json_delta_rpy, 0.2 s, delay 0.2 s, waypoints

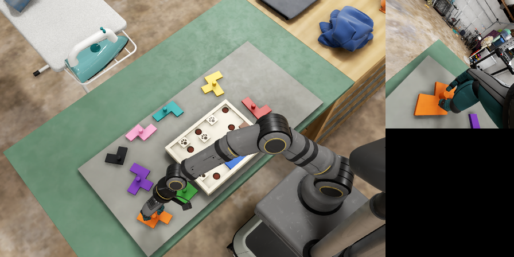R 377 451 40, 0 0 -100, 22 98 0, 13, tips 13 21 104, 12 57 105, 5 37 62. Base. Camera 4 559 1323, 36 -29 -89, -66 -75 -3

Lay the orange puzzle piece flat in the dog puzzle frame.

{"arm": {"position": {"x": -0.6, "y": 0.1, "z": -3.1}, "rotation": {"roll": -0.2, "pitch": -0.3, "yaw": 0.3}, "grip": 0.04, "thumb": {"thumb_x": 0.0, "thumb_y": 4.9, "thumb_z": 0.0}, "index": {"index_x": 1.2, "index_y": -9.6, "index_z": 0.1}, "middle": {"middle_x": -0.1, "middle_y": -0.7, "middle_z": 0.3}}, "base": {"forward": -0.1, "left": -0.4, "turn_left": 0.0}}
